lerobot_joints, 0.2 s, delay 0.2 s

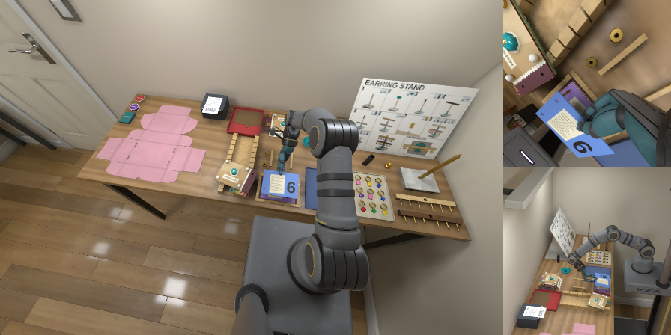R joints -7 58 6 75 6 90 8, 371 112 62, -99 1 -16, 16 6 -99, 0, tips 13 34 104, 17 44 105, 3 44 105. Torso joints 553. Base. Head 9 60. Camera 6 170 709, 50 8 -86, 16 -99 0
{"j1.pos": -6.9, "j2.pos": 58.3, "j3.pos": 5.7, "j4.pos": 75.2, "j5.pos": 5.6, "j6.pos": 89.6, "j7.pos": 8.1, "grip.pos": 0, "thumb_x.pos": 12.8, "thumb_y.pos": 34.5, "thumb_z.pos": 104.2, "index_x.pos": 17.2, "index_y.pos": 44.4, "index_z.pos": 105.0, "middle_x.pos": 3.2, "middle_y.pos": 44.3, "middle_z.pos": 105.0, "t1.pos": 553.2, "forward.pos": 0.0, "left.pos": 0.0, "turn_left.pos": 0.0, "pan.pos": 9.4, "tilt.pos": 59.7}

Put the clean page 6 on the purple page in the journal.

{"j1.pos": -7.8, "j2.pos": 60.4, "j3.pos": 5.4, "j4.pos": 73.5, "j5.pos": 5.1, "j6.pos": 90.6, "j7.pos": 8.9, "grip.pos": 0, "thumb_x.pos": 14.1, "thumb_y.pos": 46.8, "thumb_z.pos": 98.9, "index_x.pos": 16.6, "index_y.pos": 37.2, "index_z.pos": 101.6, "middle_x.pos": 3.6, "middle_y.pos": 40.7, "middle_z.pos": 102.8, "t1.pos": 553.1, "forward.pos": 0.0, "left.pos": 0.1, "turn_left.pos": 0.0, "pan.pos": 9.4, "tilt.pos": 59.7}
